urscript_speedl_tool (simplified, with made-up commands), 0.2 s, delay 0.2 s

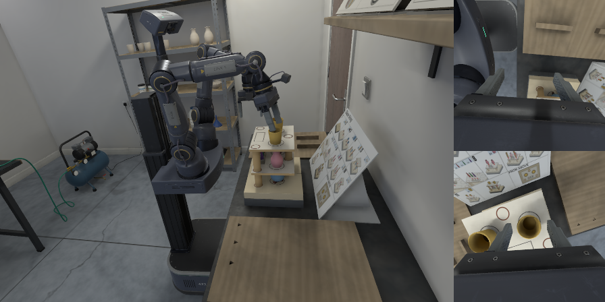R 134 334 843, 25 96 -13, -45 0 -89, 64. L 72 408 1191, -2 99 -10, 98 0 -21, 90. Base. Camera 644, -5 45 89, 99 12 0

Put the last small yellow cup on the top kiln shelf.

right: speedl(in_tool([-0.163, 0.181, -0.027, 0.00, 0.00, 0.00]), a=5)
right: rq_move(107)
left: speedl(in_tool([-0.001, -0.002, -0.001, 0.00, 0.00, 0.00]), a=5)
left: rq_move(46)
set_base([0.000, 0.000, 0.00])
